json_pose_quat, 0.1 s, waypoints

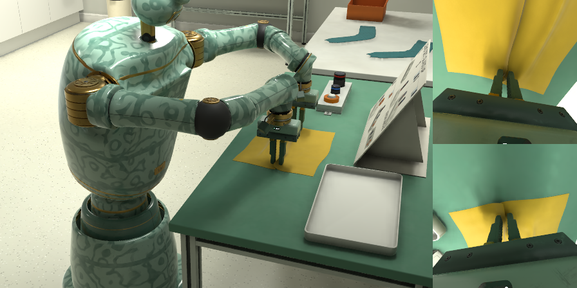R 497 89 15, 0 1 -100, -99 -12 0, 12. L 471 327 16, -1 -1 -100, -99 -11 1, 11. Base. Camera 981 -1228 756, -41 80 -44, 89 45 0
{"right": {"position": [0.497, 0.089, 0.015], "rotation": [0.002, -0.748, 0.664, 0.004], "gripper": 0.012}, "left": {"position": [0.471, 0.327, 0.016], "rotation": [0.005, 0.746, -0.666, -0.001], "gripper": 0.011}, "base": [0.000, 0.000, 0.000]}

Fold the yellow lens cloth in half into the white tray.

{"right": {"position": [0.497, 0.089, 0.037], "rotation": [0.002, -0.748, 0.663, 0.004], "gripper": 0.000}, "left": {"position": [0.471, 0.327, 0.038], "rotation": [0.004, 0.745, -0.667, 0.004], "gripper": 0.006}}
